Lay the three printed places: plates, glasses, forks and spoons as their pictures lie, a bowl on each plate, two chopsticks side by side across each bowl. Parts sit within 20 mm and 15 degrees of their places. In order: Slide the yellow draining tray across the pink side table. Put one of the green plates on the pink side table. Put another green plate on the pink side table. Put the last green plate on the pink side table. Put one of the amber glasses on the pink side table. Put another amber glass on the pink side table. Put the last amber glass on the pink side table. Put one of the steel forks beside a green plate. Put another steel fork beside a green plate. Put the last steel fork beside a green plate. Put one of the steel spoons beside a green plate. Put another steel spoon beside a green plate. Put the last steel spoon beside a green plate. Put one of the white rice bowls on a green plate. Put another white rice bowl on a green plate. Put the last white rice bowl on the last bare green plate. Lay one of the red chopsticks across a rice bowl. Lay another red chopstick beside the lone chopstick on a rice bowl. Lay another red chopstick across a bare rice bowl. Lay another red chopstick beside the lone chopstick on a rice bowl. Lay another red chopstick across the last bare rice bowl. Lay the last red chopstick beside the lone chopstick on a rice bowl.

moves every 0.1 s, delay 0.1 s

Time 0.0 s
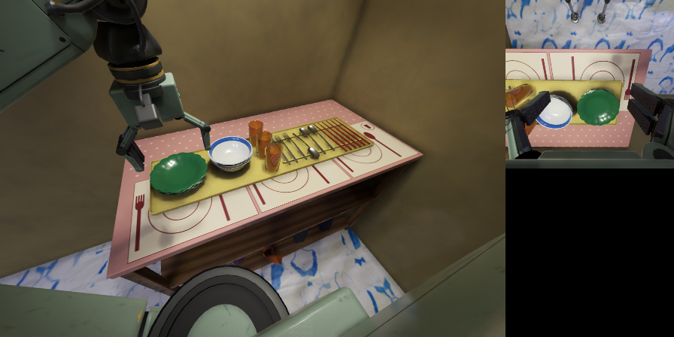C547 R461560317500600500407500462120e415535249 E478546

hold
R500497500
R500490500e500491500
R500483500e500482500
R500480500e500479500
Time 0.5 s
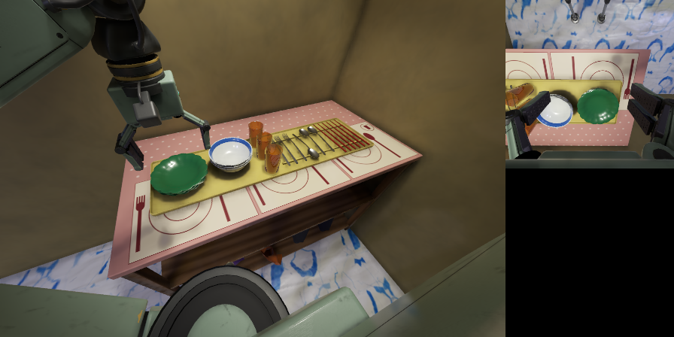C547 R461559317500600500407500462120e415536249 E478546

R500483500e499481500
R500489500e499488500
R500496500
hold
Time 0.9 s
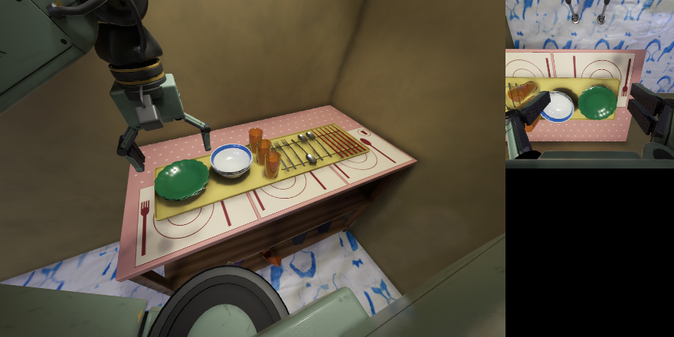C547 R461560317500600500407500462120e415535249 E478546

hold
hold
hold
B500497502
B499492506
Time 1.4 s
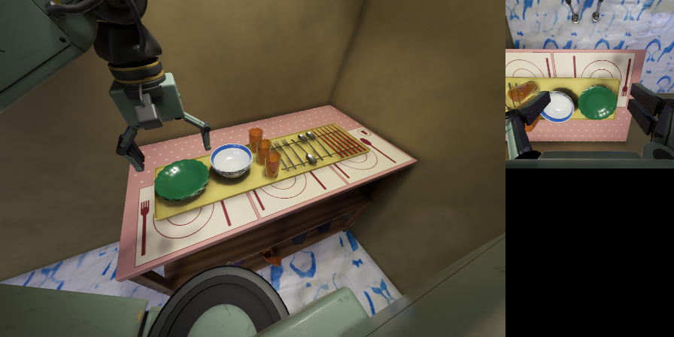C547 R461560317500600500407500462120e415535249 E478546

B498485510
B498479514
B497473518
B497469520
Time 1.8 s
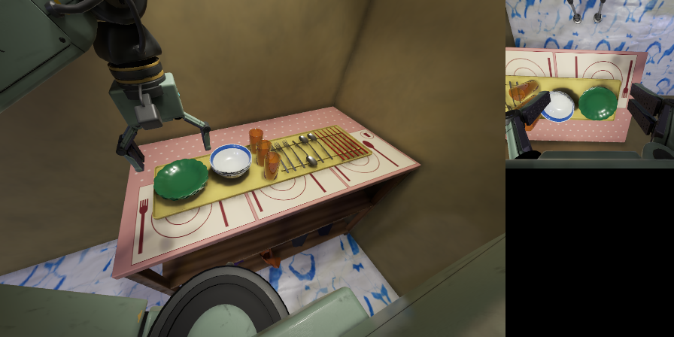C547 R461560317500600500407500462120e414535249 E478546

B496465523
B496461525
B496459527
B497459527
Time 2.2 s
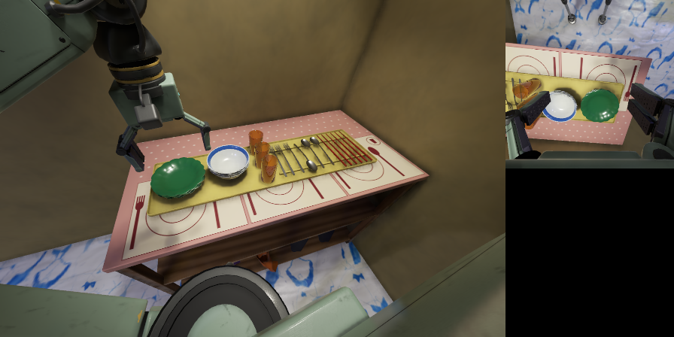C547 R461560317500600500407500462120e413535249 E478546

B496459528
B496461526
B496463525
B497465523
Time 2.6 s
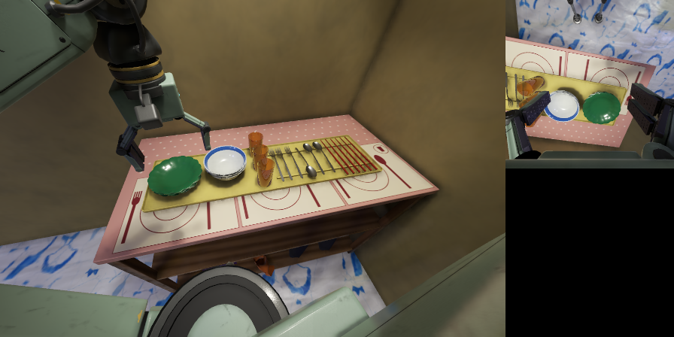C547 R461560317500600500407500462120e413535249 E478546

B497470520
B498475516
B498481512
B499487509
